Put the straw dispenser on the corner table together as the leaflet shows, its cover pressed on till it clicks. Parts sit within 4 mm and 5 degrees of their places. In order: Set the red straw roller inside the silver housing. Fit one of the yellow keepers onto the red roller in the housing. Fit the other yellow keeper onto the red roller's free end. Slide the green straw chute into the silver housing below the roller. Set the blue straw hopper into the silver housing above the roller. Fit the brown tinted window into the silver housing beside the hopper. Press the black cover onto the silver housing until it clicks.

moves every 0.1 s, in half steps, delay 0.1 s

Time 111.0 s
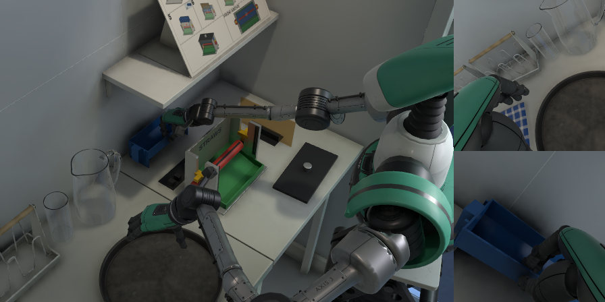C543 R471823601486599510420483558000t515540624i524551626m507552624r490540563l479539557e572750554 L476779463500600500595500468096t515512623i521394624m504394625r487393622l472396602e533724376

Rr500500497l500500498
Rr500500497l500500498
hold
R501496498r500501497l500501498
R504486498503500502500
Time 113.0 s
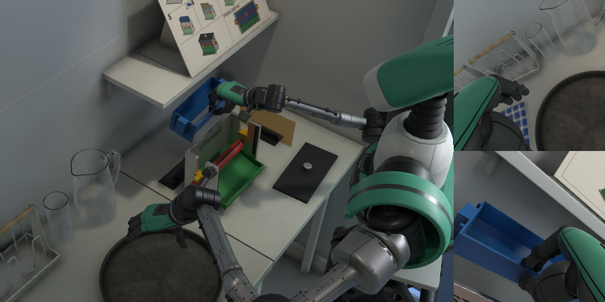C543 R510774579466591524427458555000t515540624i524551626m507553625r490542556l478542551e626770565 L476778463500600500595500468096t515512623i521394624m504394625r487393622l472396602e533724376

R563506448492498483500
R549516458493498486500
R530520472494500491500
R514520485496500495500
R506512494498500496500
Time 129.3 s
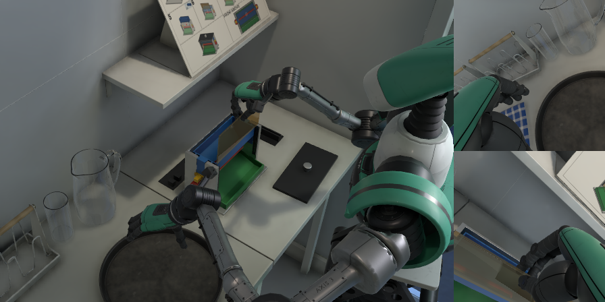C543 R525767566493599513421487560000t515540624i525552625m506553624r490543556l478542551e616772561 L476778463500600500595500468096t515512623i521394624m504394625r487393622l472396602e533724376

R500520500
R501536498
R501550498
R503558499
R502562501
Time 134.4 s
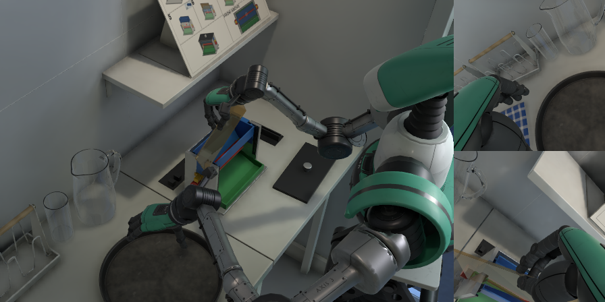C543 R510762551505600506420501560000t516539624i525551625m505552624r490543556l478542550e591768550 L476778463500600500595500468096t515512623i521394624m504394625r487393622l472396602e533724376

R524512533503500495500
R524514533505500496500
R522516531
R522518531504500498500
R521520530505500496500
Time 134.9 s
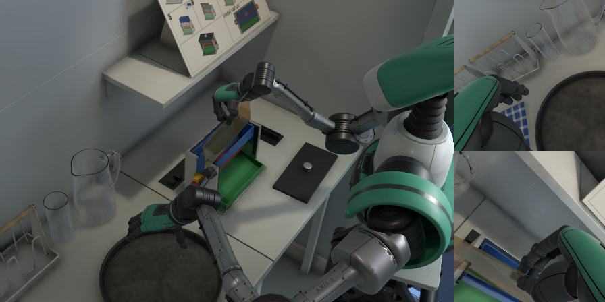C543 R515765558507599508420501560000t516539624i524551625m506552624r490543556l478542550e596770553 L476779463500600500595500468096t515512623i521394624m504394625r487393622l472396602e533724376

R518522527
R512516518
R506504509
R504488505e499492516
R506476506497500501500e497488519
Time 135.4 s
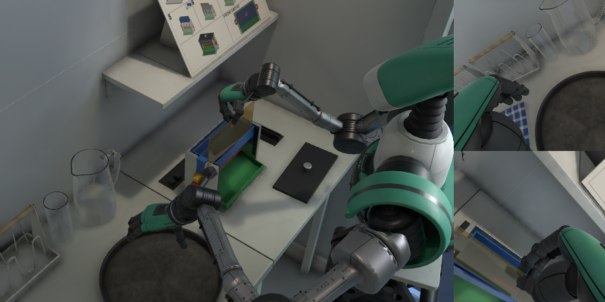C543 R519768564508599509420501560000t517539624i523551625m506551624r490543556l478542550e602771556 L476778463500600500595500468096t515512623i521394624m504394625r487393622l472396602e533724376

R516472505495500504500e503494514
R526474505494500506500
R521484502495500504500
R509490501
hold
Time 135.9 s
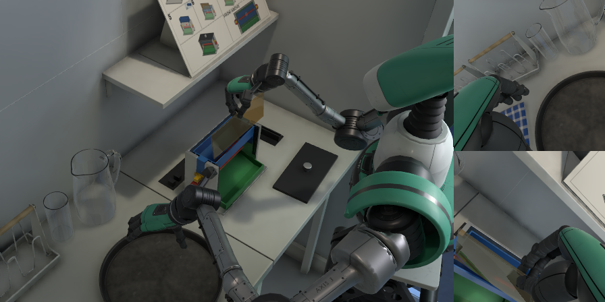C543 R523763565505600506420501560000t517538624i523552625m506550623r490543556l478542550e603770558 L476779463500600500595499468096t515512623i521394624m504394625r487393622l472396602e533724376

hold
R501498503497498501500
R503498502493494503500t504538479i496483492
R505498503489488505500
R507500504488486507500
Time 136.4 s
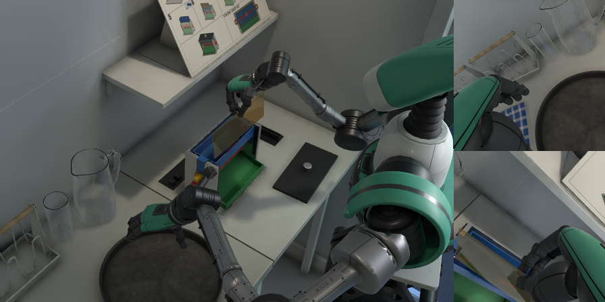C543 R523763565504600502418502557000t517539624i522553625m506550622r490543556l478542550e605771558 L476779463500600500595500468096t515512623i521394624m504394625r487393622l472396602e533724376

R507504504487486506500t503537479i497480490
R505508503488488504500
R503510502491490503500
R503508502i495482491
R502504501
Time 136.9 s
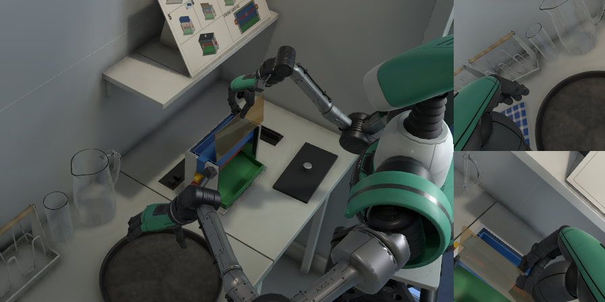C543 R524765566500600493412503548000t518539624i524552625m506549622r490543556l478542550e609773557 L476779463500600500595500468096t515512623i521394624m504394625r487393622l472396602e533724376

hold
hold
R501502498502496501500t502538479i494484492
R501504498502492504500
R501506498502494504500
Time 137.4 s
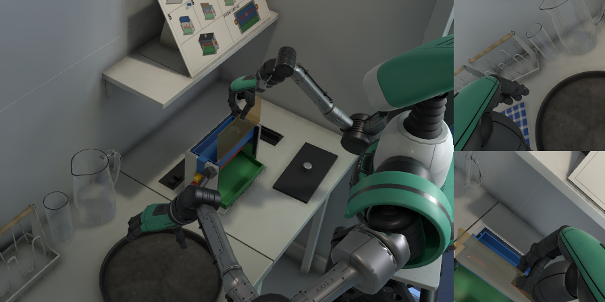C543 R524765566500600493412503547000t518538624i524552625m506549622r490543556l478542550e609773557 L476779463500600500595500468096t515512623i521394624m504394625r487393622l472396602e533724376

R501506498502496504500i499480490
R501510498
R501510498t501537480i499479490
R498510496
R496510495t500537480i497481491m499485490
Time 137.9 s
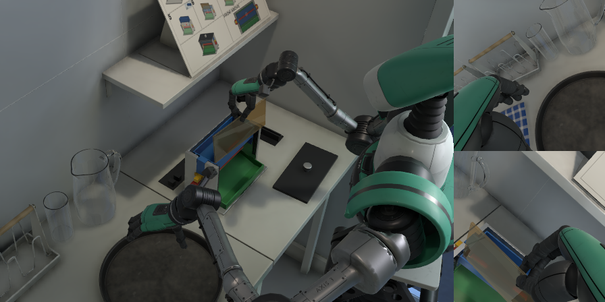C543 R524767565497600494410500544000t518539624i522553625m506549622r490543556l478542550e613774556 L476778463500600500595500468096t515512623i521394624m504394625r487393622l472396602e533724376

hold
R498504496
hold
hold
Rt499535482i498484492m499487491
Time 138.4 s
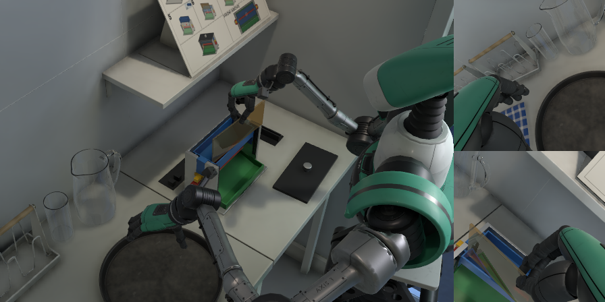C543 R524769565497600495410500544000t517538625i522553625m505548622r490543556l478542550e613774556 L476778463500600500595500468096t515512623i521394624m504394625r487393622l472396602e533724376

R502500501t497529486i499487494m499489493
R502498501t496525489i500489495m499491494
R500494500t495522491i499491497m499492495
R501484498t494520492i498494498
R501478498498498499500t494519492i498495498m497492495
R504478498497494498500t495518493m498493496
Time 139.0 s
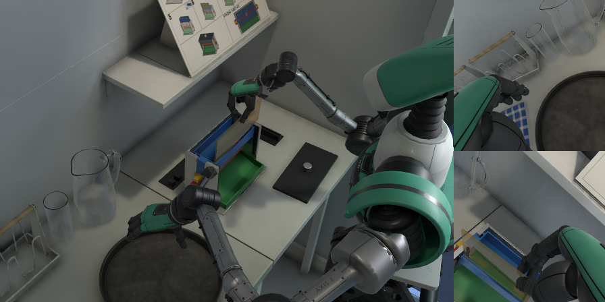C543 R524766565498600494410500543000t516537625i523552625m506550622r490543556l478542550e612774556 L476779463500600500595500468096t515512623i521394624m504394625r487393622l472396602e533724376

R503480499496490499500t495517494
R503488499496492499500t496516494i499496498m500493496
R502494501498496499500m500494497
R500498500t497515495
hold
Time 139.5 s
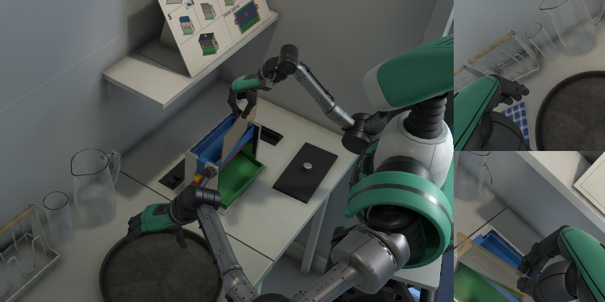C543 R525764565499600492408502539000t515537625i523552625m507551623r490543556l478542550e610773557 L476778463500600500595500468096t515512623i521394624m504394625r487393622l472396602e533724376

hold
R499500502498504499500
R498500503498510496500
R498502503496514495500
R498504503496514495500
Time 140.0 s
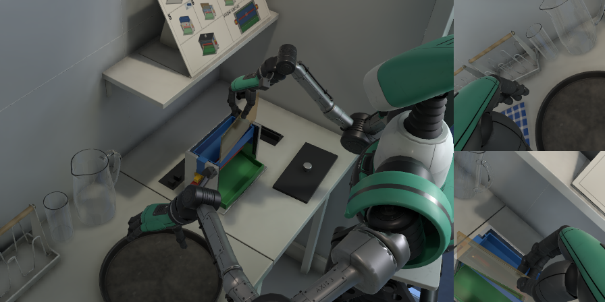C543 R524764565500600491410504543000t515537625i523552625m507551623r490543556l478542550e609773557 L476778463500600500595500468096t515512623i521394624m504394625r487393622l472396602e533724376

R498508503497510498500
R498508503497508498500
hold
hold
hold
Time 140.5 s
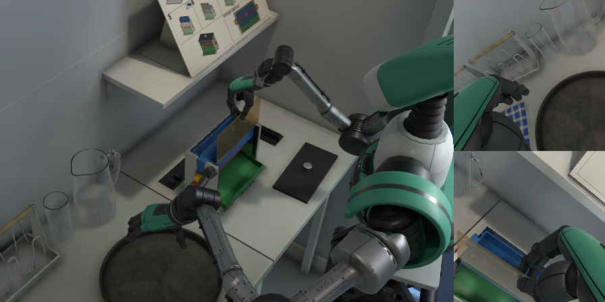C543 R524766565502599488413507549000t515537625i523552625m507551623r490543556l478542550e608773556 L476778463500600500595500468096t515512623i521394624m504394625r487393622l472396602e533724376

R503502499
R503506499
R503510499
R501512498
R499512497
R498512496
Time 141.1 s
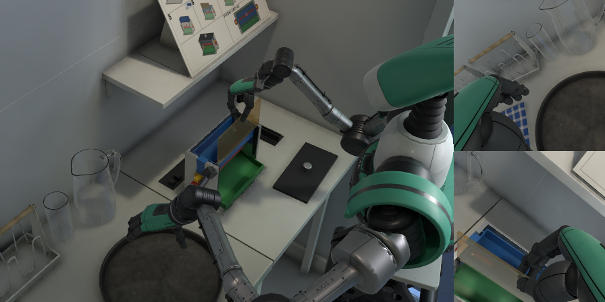C543 R524768565502599488413507549000t515537625i523552625m507551623r490543556l478542550e609774555 L476778463500600500595500468096t515512623i521394624m504394625r487393622l472396602e533724376

R499514497
R500516500
R502516504499500502500
R504514505
R505510503499500502500
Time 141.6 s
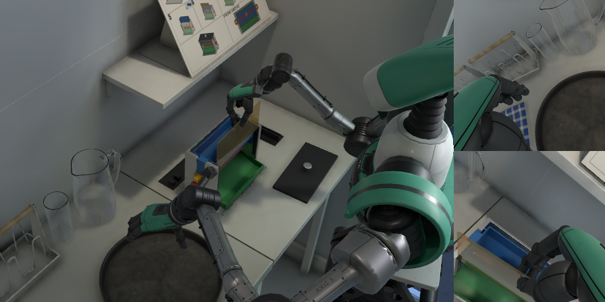C543 R524772565501599487413507549000t515537625i523552625m507551623r490543556l478542550e612775554 L476779463500600500595500468096t515512623i521394624m504394625r487393622l472396602e533724376

hold
Rt498515495m499494497
hold
R500500500
R499510502497500501500
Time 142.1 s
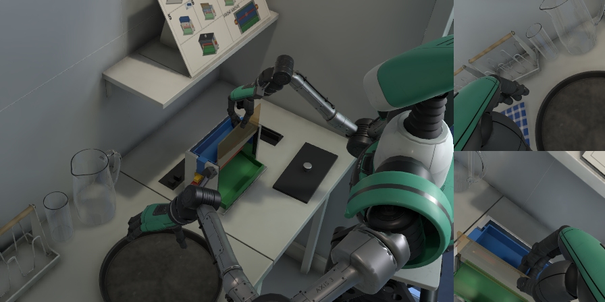C543 R524773565501599487413507549000t516538625i523553625m506551623r490543556l478542550e613775554 L476778463500600500595500468096t515512623i521394624m504394625r487393622l472396602e533724376

R501524503494500501500
R502538504494500501500
R504548505496500502500
R504552505496500502500
R503552502
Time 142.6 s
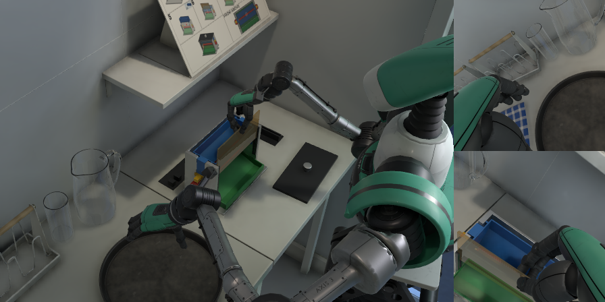C543 R525782566500599483413508549000t516538625i523553625m506551623r490543556l478542550e619777551 L476779463500600500595500468096t515512623i521394624m504394625r487393622l472396602e533724376

R500544500499500502500
R500536500
R500526500
R501518498
hold
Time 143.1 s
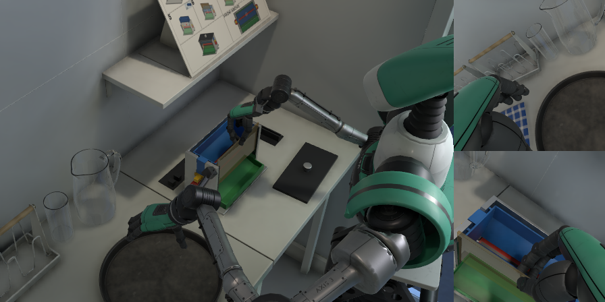C543 R525792567499598482413508548000t516538625i523553625m506551623r490543556l478542550e623778549 L476779463500600500595500468096t515512623i521394624m504394625r487393622l472396602e533724376

R502502501
hold
hold
R500500500t499511496i500497499m499496498
R500498500t500504499i500499500m500499500
Rt500499500i500501500m500501500
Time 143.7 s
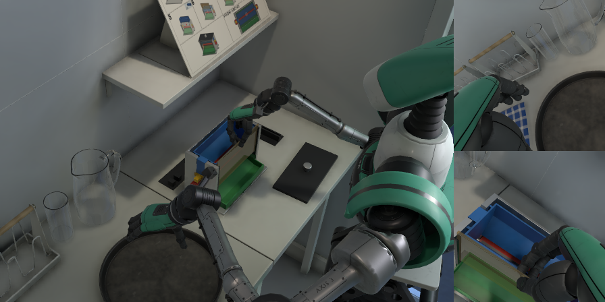C543 R525793567499598482413508549000t516537625i524553625m506551623r490543556l478542550e623778549 L476778463500600500595500468096t515512623i521394624m504394625r487393622l472396602e533724376

Ri500502500
Rt499499500i500502500m500502500
Rt499498500i500503500m500502500
Rt500495499i500506500m500506500r500499501l500499501
Rt500494499i500508500m500508501r500499502l501497503
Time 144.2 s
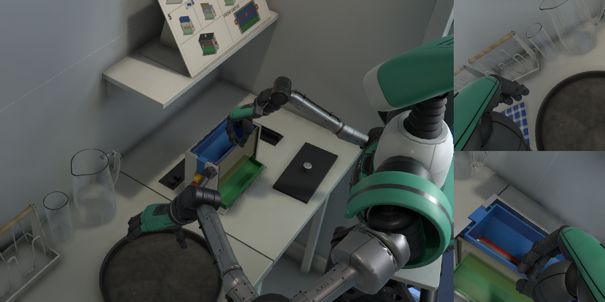C543 R525793567499598482413508549006t515534625i523556625m506554623r490543556l478542550e623778549 L476778463500600500595500468096t515512623i521394624m504394625r487393622l472396602e533724376

Rt500496500m500508502r500498506l500499504
Rt500498500m500508503r500499504l501498504
Rm500507503l500499505
Rt500501500m500503501r500498503
Rm500499500r500498503l500501503
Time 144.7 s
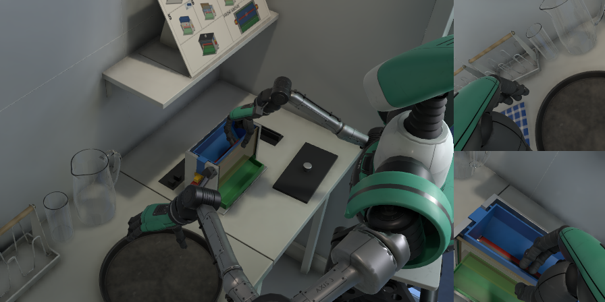C543 R525793567499598482413508549019t516530625i524563625m506565626r490541561l478539557e623778549 L476779463500600500595500468096t515512623i521394624m504394625r487393622l472396602e533724376

Rr500499503l501500502
hold
R500496500t500497500i500503501m500503500r500501501
R500486500t500491500i500509501m500508500r500501501
R506474502t500486499i500514500m500513499
R530470505502500501500t500487500i500513500m500512500
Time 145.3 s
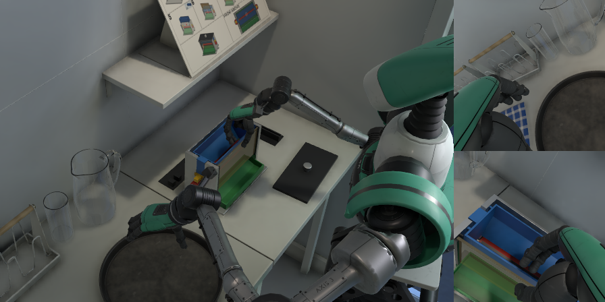C543 R525791567499598482413508549030t515525625i524569626m506569626r490540565l479539559e623778550 L476778463500600500595500468096t515512623i521394624m504394625r487393622l472396602e533724376

R558476510504500501500m500508500
R584498514506500499500i500503500
R596520518506500499500
R597538521506500499500
R593548523506500499500e602484457
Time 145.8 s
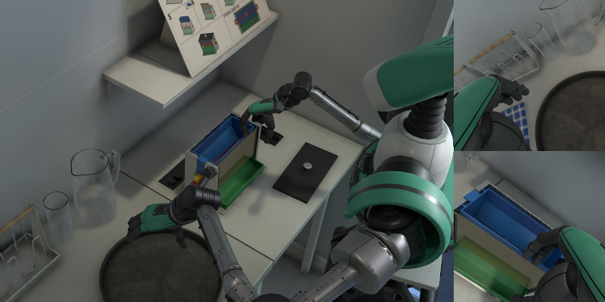C543 R543790570498599487413505549051t515514625i524579626m506579625r490540566l479539559e643777547 L476778463500600500595500468096t515512623i521394624m504394625r487393622l472396602e533724376

R586558526507500497500
R583564526508502498500
R582564525508502498500
R583562523508502498500
R583562523511502498500
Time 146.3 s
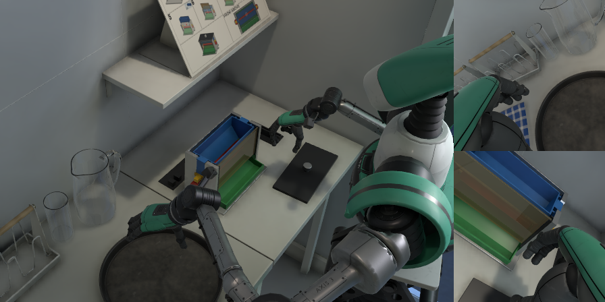C543 R565806577499600493413503550051t515514625i524579626m506579625r490540566l479539559e666769535 L476779463501600500595499468096t515512623i521394624m504394625r487393622l472396602e533724376

R579560521510502499500
R567556515507502500500
R550550511506502499500
R529538507
R512524503
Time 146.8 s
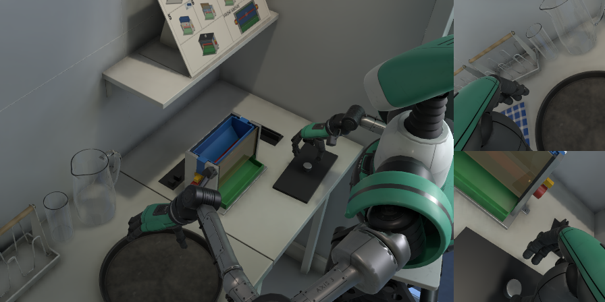C543 R582820582500600500414500551051t515514625i524579626m506579625r490540566l479539559e676762527 L476778463500600500595500468096t515512623i521394624m504394625r487393622l472396602e533724376

R504512501
hold
hold
R498502499
R497512501
R496524502
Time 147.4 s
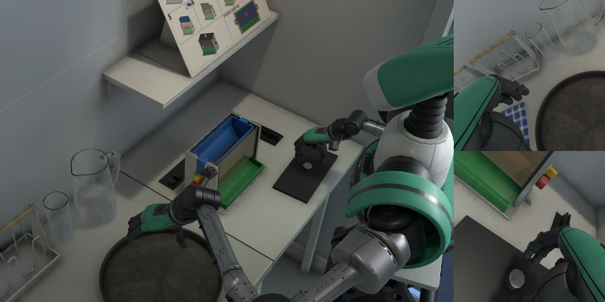C543 R583823582500600500414500551051t515514625i524579626m506579625r490540566l479539559e676762527 L476778463500600500595500468096t515512623i521394624m504394625r487393622l472396602e533724376

R496532502
R499536502
R500530500
R501522498e500500507
R500510500e503498509
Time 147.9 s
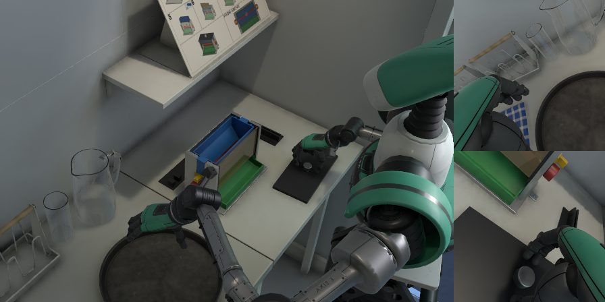C543 R582831582500600500414500551051t515514625i524579626m506579625r490540566l479539559e674764527 L476778463500600500595500468096t515512623i521394624m504394625r487393622l472396602e533724376

hold
R500500500
Rt500505500i500497500m500497500
Rt500510500i500491500m500491500
Rt500514500i500488500m500488500
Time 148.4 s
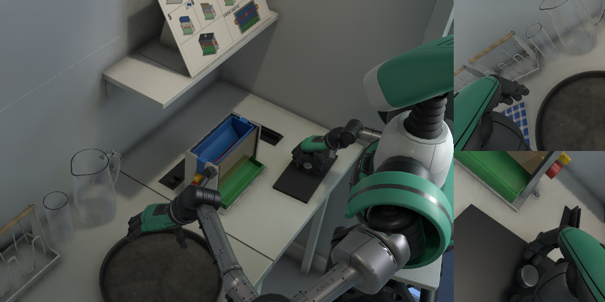C543 R583832582500600500414500551044t515517625i524576626m506576625r490540566l479539559e674764528 L476778463500600500595500468096t515512623i521394624m504394625r487393622l472396602e533724376

Rt500513500i500488500m500488500
Rt500510498i500495499m500496499
Rt502525492i499488497m500489496r500500498l500501498
Rt504536484i498482493m499483492r500500497l500500497
Ri497481493m499482492r500500497l501500497
